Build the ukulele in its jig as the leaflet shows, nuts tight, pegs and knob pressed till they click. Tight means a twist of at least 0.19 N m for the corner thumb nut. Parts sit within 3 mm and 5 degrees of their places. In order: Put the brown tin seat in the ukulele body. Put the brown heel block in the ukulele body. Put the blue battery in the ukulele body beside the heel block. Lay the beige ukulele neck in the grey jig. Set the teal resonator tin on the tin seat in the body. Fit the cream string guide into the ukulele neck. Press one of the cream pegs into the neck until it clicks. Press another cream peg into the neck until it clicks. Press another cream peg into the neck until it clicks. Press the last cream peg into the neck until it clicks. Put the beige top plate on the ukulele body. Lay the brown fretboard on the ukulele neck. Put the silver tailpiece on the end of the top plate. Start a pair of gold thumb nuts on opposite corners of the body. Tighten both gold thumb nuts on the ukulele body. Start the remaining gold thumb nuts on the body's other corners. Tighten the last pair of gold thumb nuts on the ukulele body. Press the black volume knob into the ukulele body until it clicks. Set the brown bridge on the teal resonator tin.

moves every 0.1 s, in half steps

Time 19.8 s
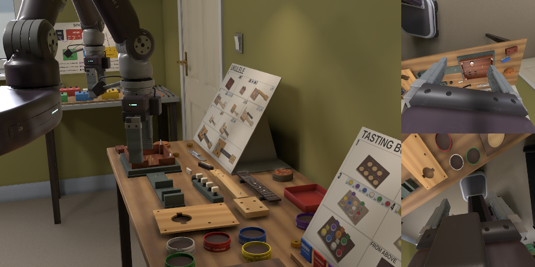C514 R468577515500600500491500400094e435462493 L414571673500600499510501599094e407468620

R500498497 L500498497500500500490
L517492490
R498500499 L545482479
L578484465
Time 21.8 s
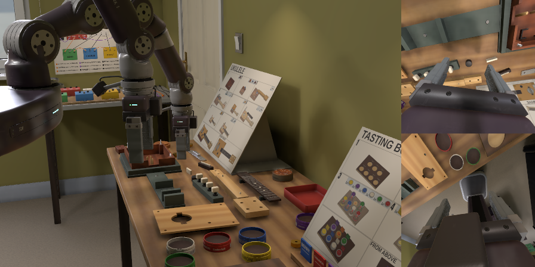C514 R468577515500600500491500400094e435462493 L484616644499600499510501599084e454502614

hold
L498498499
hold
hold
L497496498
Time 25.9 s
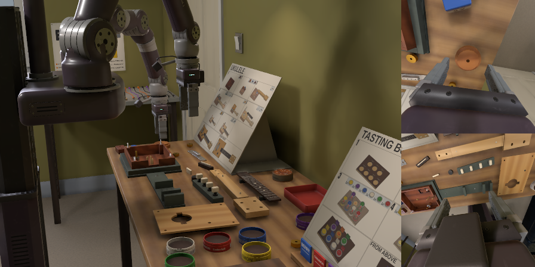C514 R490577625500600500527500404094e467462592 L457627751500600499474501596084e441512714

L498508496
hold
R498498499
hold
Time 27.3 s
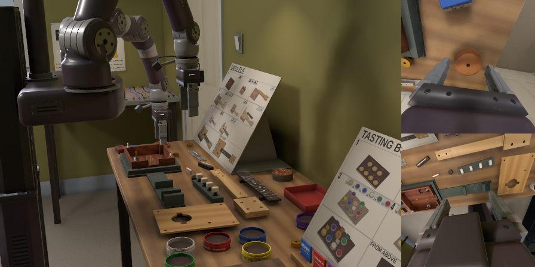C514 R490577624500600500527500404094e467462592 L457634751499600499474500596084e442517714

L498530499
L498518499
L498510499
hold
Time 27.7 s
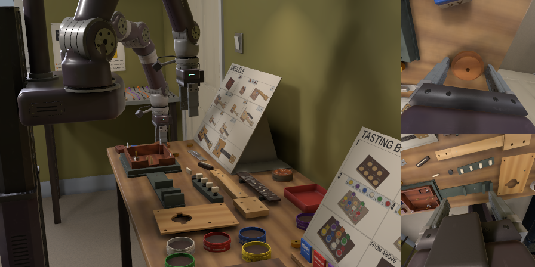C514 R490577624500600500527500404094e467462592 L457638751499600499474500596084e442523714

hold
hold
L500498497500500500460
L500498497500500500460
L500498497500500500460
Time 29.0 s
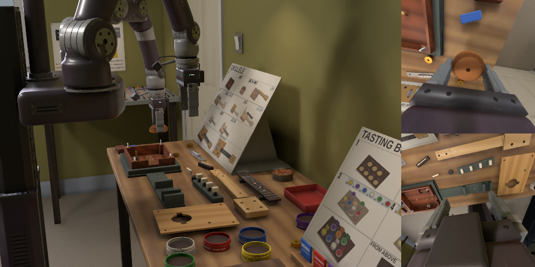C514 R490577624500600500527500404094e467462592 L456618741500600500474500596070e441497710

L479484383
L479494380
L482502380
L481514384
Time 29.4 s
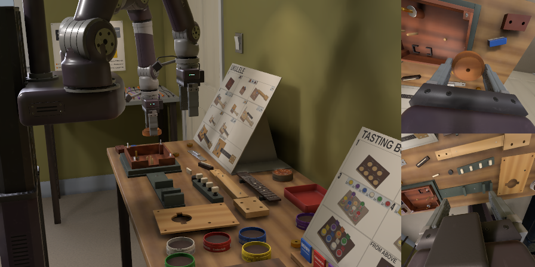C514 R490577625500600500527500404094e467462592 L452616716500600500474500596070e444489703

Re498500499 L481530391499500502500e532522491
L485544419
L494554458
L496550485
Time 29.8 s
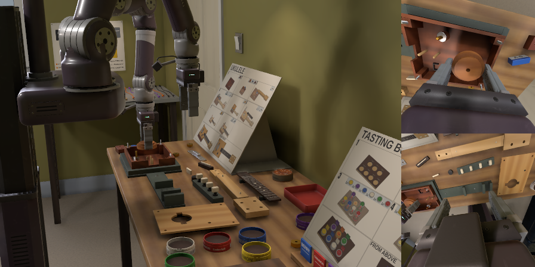C514 R490577624500600500527500404094e467462592 L449625700499600499474500596070e450497702

L496532495
L498512496
L500502497
L500498497
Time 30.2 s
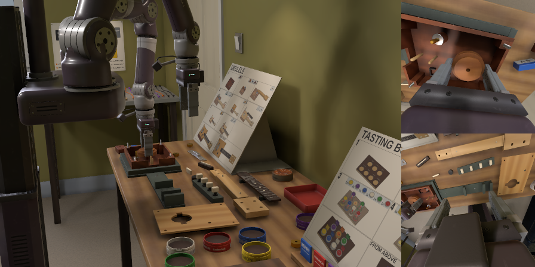C514 R490577625500600500527500404094e467462592 L448630699499600499474500596070e451502703

hold
hold
L498504499
L498508499
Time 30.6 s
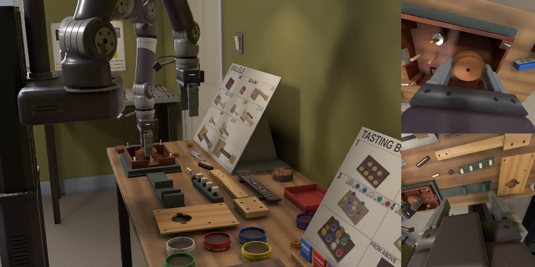C514 R490577625500600500527500404094e467462592 L448630699499600499474501596070e451502703

L498508499
L500506497
L498506496
L498506499
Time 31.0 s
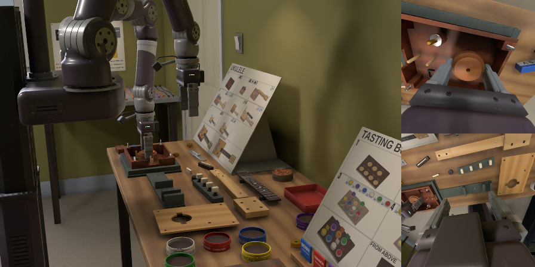C514 R490577624500600500527500404094e467462592 L448632699499600499474501596070e451504703

L498510499
L498514499
L500510497
hold
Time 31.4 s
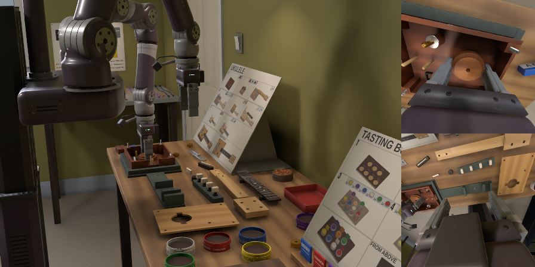C514 R490577625500600500527500404094e467462592 L448635699499600499474501596070e451507704

hold
L498498499500500500510
hold
hold
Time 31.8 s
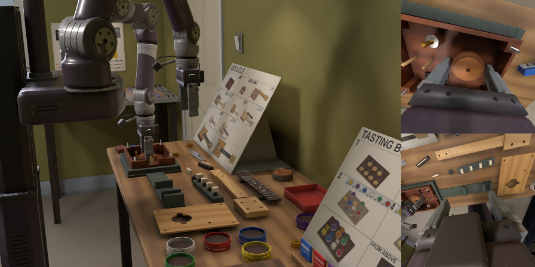C514 R490577625500600500527500404094e467462592 L448635700499600499474501596080e451507704

hold
L500492497
L500466497500496500500
L498432496500492500500
L497402498500484500500
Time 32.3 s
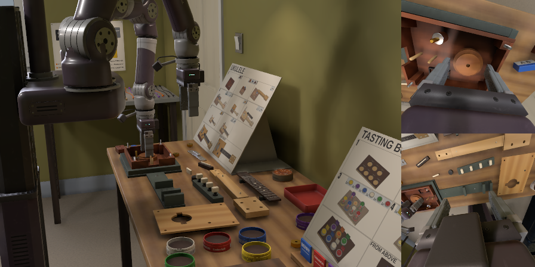C514 R490577625500600500527500404094e467462592 L448628699499600499471501596080e450499703

L497382498500478500500
L494374498500474500500
L493372500500470500500
L493372502499470502500
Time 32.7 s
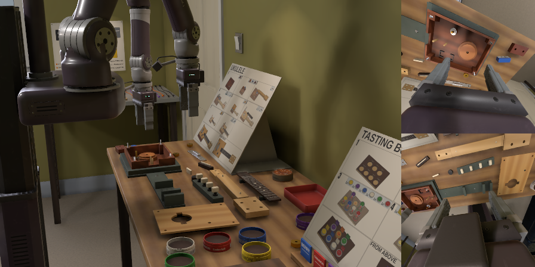C514 R490577624500600500527500404094e467462592 L448602700500600500454500589080e444474694

L491370506497468500500
L488372509499466502500
L487372511499466502500
L483372517499466502500
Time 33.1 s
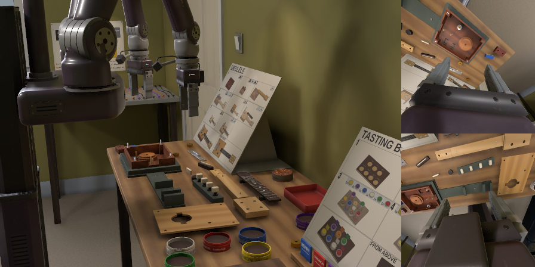C514 R490577625500600500527500404094e467462592 L446574703500600500434500575080e432452678

L477376521497466500500
L472378531497464500500
L464390543499464502500
L447412563499462502500
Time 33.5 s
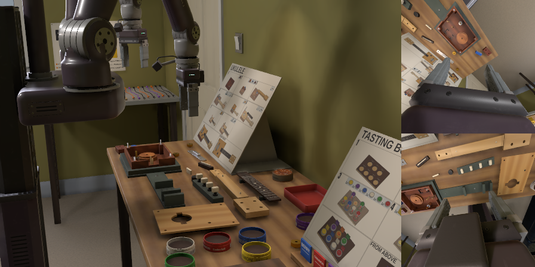C514 R490577624500600500527500404094e467462592 L440549710500600499417500556080e420442664

L436444577499462502500
L433498585500462500500
L436548580502464501500
L448586564500464503500
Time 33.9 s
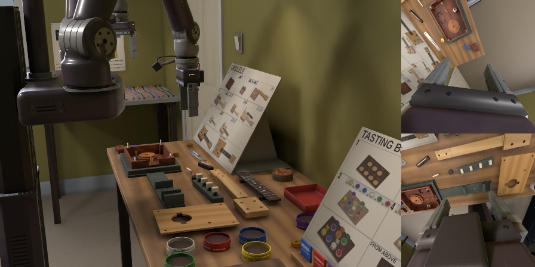C514 R490577624500600500527500404094e467462592 L427547727501600499405501531080e417445674

L461608546500464503500
L472620531503464502500
L479622522504466501500
L484622515504466501500
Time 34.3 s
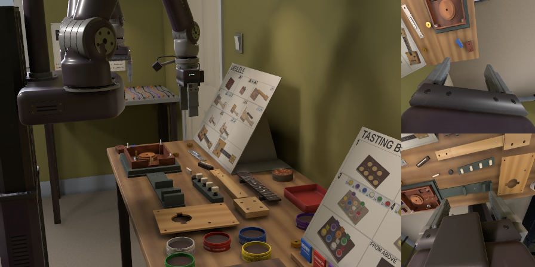C514 R490577625500600500527500404094e467462592 L421572735500600498400500506080e416458693

L488626513502466501500
L490626510502468501500
L491626508503470500500
L494626505504470501500
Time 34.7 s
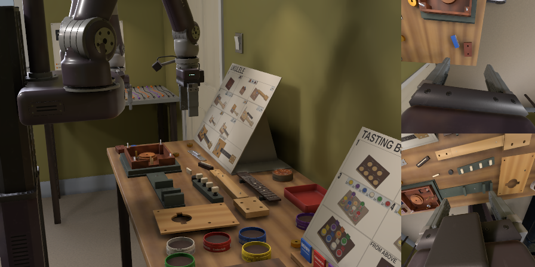C514 R490577625500600500527500404094e467462592 L419599738500600498402500482080e416478708

L496624502504472501500
L497612500503476500500
L496596499503482500500
L498562499503490500500
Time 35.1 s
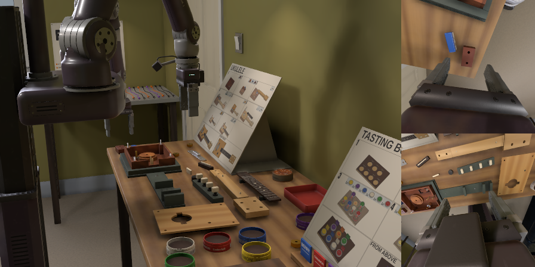C514 R490577625500600500527500404094e467462592 L419624738500600498406499465080e417499716

L500532497
L498510499
hold
hold
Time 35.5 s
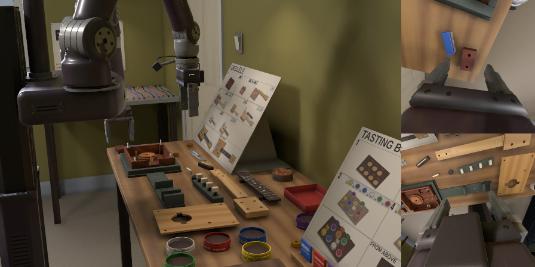C514 R490577624500600500527500404094e467462592 L419628738500600499407500464080e417503717

hold
L500502497500500500466
L500504497
L500504497
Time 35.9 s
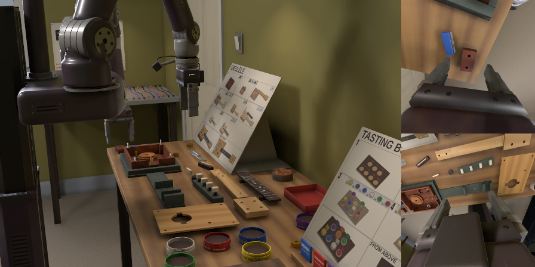C514 R490577625500600500527500404094e467462592 L419629738500600499407499464080e417504717

L500506497
L500520497
L500532497
L500532497
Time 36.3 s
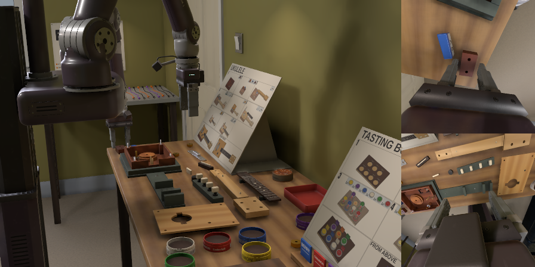C514 R490577624500600500527500404094e467462592 L419634738500600499407499464046e417508718

L500522500501500498500
L498512499
L498506499
L500502497
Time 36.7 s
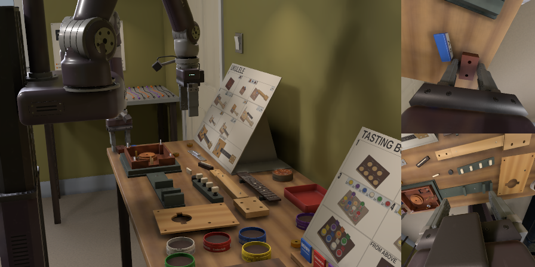C514 R490577624500600500527500404094e467462592 L419637738500600499407500464046e417512718

L500500497
hold
hold
L498498499500500500484
hold
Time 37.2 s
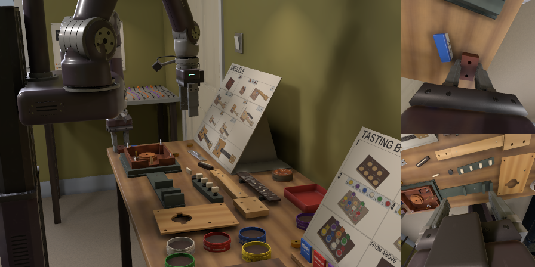C514 R490577624500600500527500404094e467462592 L419637738500600499407500464033e417512718

hold
hold
L500492497
L500462497502500501496
L503430492
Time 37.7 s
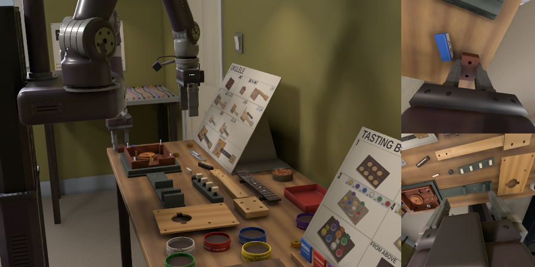C514 R490577625500600500527500404094e467462592 L419634738500600500407500464033e417509718

L514410471500502500500
L529406444
L547428416497504500500
L559458397497506500500
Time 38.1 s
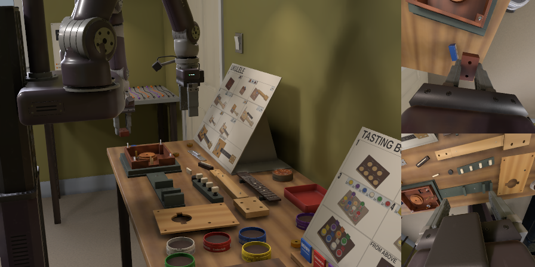C514 R490577624500600500527500404094e467462592 L425617728500600500406500466033e422490712

Re497500500 L566478387498506499500e571468471
Re498500499 L566488383498506499500e581482470
L566494383499506502500
L568498381498506499500
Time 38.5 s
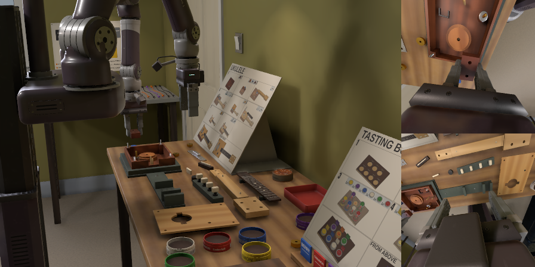C514 R490577625500600500527500404094e467462592 L439614704499600500405499470033e440486704

L568502381
L565508384500504497500
L553526405500506497500
L538542428
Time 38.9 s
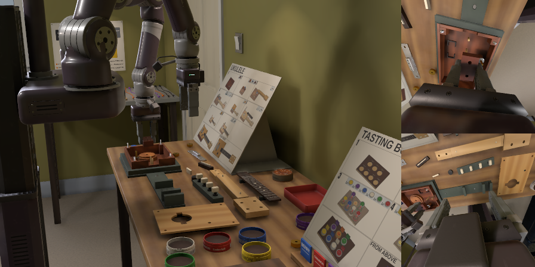C514 R490577624500600500527500404094e467462592 L452617681499600501404499473033e461490689

L521536461497502498500
L506522485
hold
hold
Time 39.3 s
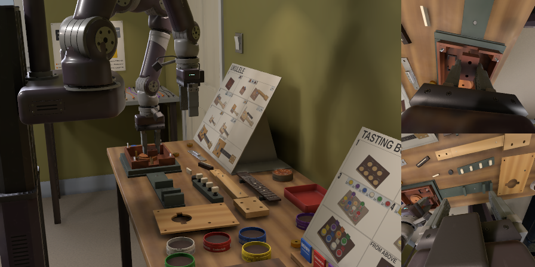C514 R490577625500600500527500404094e467462592 L455622676500600500403500474033e466496685

L500498497
hold
hold
hold
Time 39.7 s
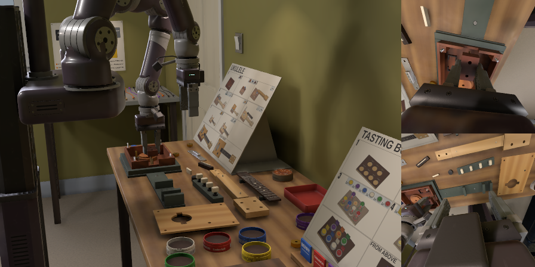C514 R490577624500600500527500404094e467462592 L455622676500600500403500474033e466496685

L498500499
hold
hold
hold
L498504499
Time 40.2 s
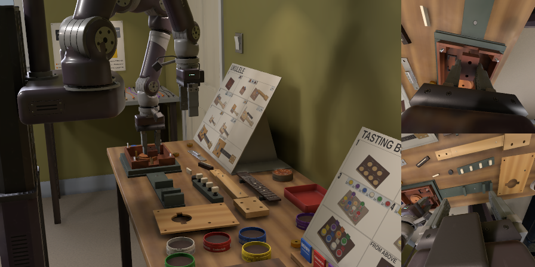C514 R490577624500600500527500404094e467462592 L455623676500600500403500474033e466496685

L498510499
L498510499
L500506497
L498506496
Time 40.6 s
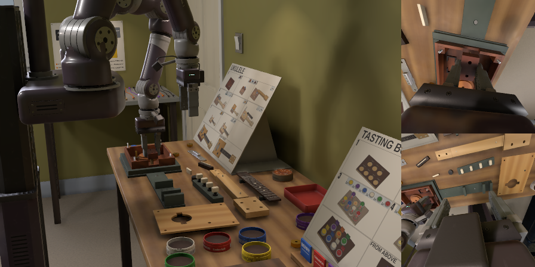C514 R490577625500600500527500404094e467462592 L455625676500600500403500474033e466498686

L498508496
L498516499
L500528500
L498534499
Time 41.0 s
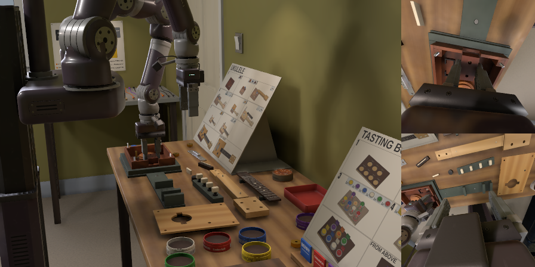C514 R490577624500600500527500404094e467462592 L455630676499600500403499474033e467503686

L500532497500500500500
L500522497
L500510497
hold
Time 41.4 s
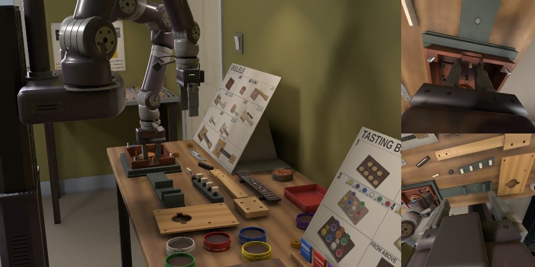C514 R490577624500600500527500404094e467462592 L455634676499600499403499474033e468508687

hold
L498500499500500500510
L498500499500500500507
hold
hold
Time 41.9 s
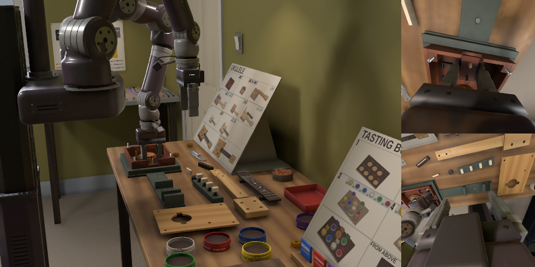C514 R490577625500600500527500404094e467462592 L455635676499600499403499474040e468509687

L498480499500502500500
L496450502500506500500
L487434528500520500500
L471438566500542500500
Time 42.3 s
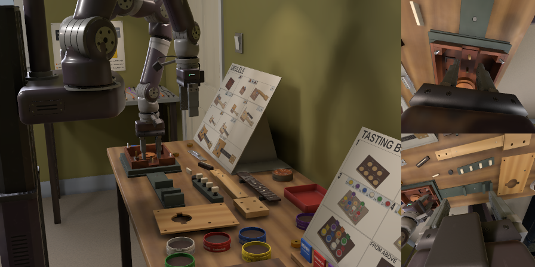C514 R490577624500600500527500404094e467462592 L454626679500600499402499480040e464500689

L461454598500558500500
L456472614500566500500
L454486620502570501500
L454494620502572501500
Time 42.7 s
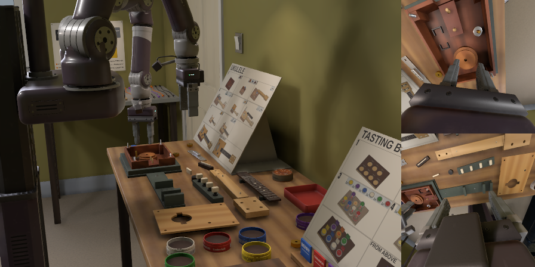C514 R490577625500600500527500404094e467462592 L445620702500600499404501527040e445492703

L455498616502572501500
L454500620502570501500
L459510609502560501500
L467526592501548498500
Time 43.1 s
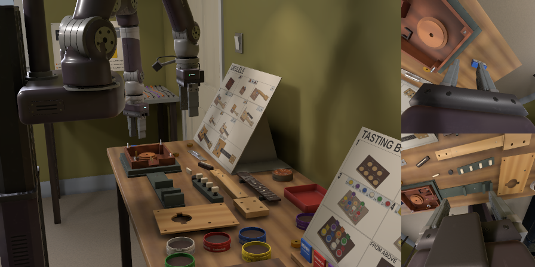C514 R490577624500600500527500404094e467462592 L437621726500600499428501570040e432494712

L475532558502532501500
L487524528502516501500
L496512505
L498504499
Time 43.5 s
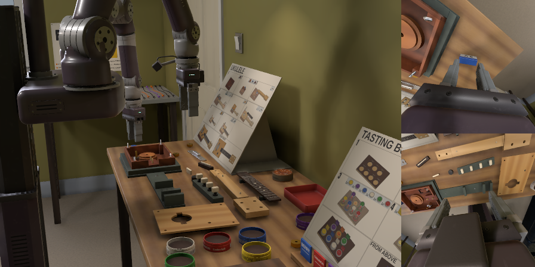C514 R490577625500600500527500404094e467462592 L434627734500600498439501579040e429501715

hold
hold
hold
L500502497500500500521
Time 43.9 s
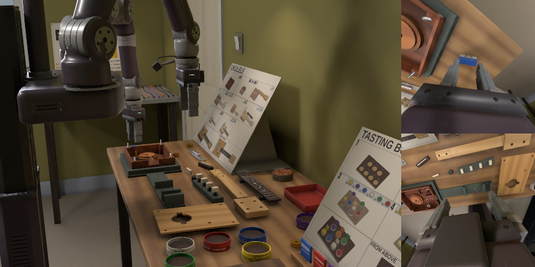C514 R490577625500600500527500404094e467462592 L434627734500600499439501579040e429501716

L501508496
L500516497503500500500
L497522498
L497526498
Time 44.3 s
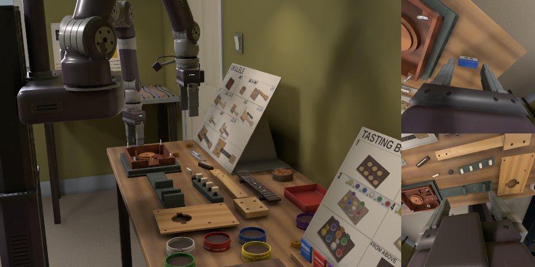C514 R490577624500600500527500404094e467462592 L434631734500600500439500579061e429505716

L498526499
L500520497
L500510497
L500504497
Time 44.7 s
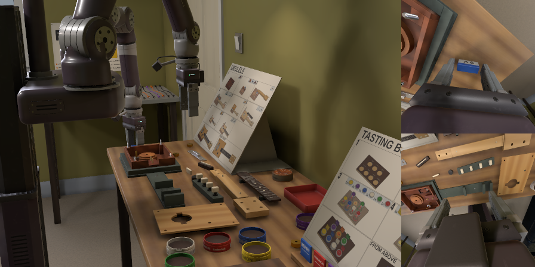C514 R490577625500600500527500404094e467462592 L434635734500600500439500579061e429509717

hold
hold
hold
L498498499500500500460
L498498499500500500460
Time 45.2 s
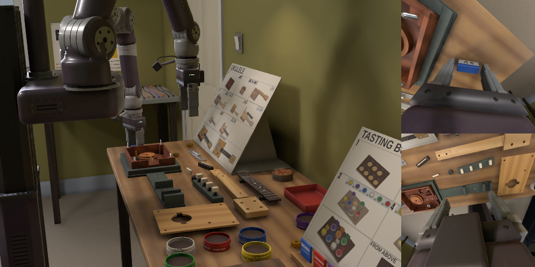C514 R490577624500600500527500404094e467462592 L434636734500600500439500579056e429510717

L498498499500500500460
L500496497500500500490
L500482497500500500490
L500456497500500500490
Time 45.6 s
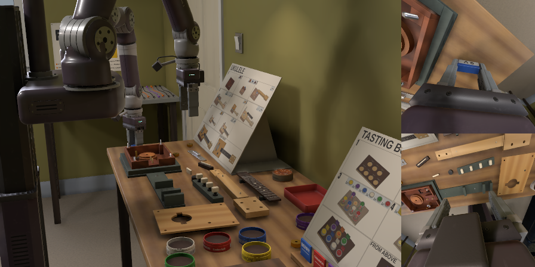C514 R490577625500600500527500404094e467462592 L434634734500600499439500579047e429508716

L502428491500502500500
L507408480500506500500
L522416459500510500500
L543448428498514499500
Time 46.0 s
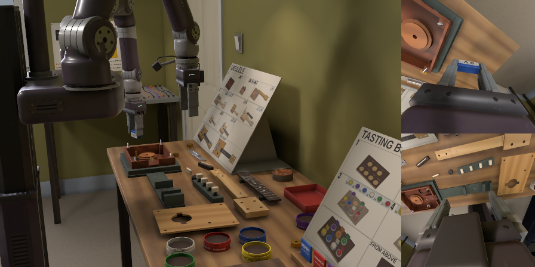C514 R490577624500600500527500404094e467462592 L436618730500600501442499582047e431492712

L559478407497518500500
L563492400497522500500
L563500397497524500500
L562504399500524500500
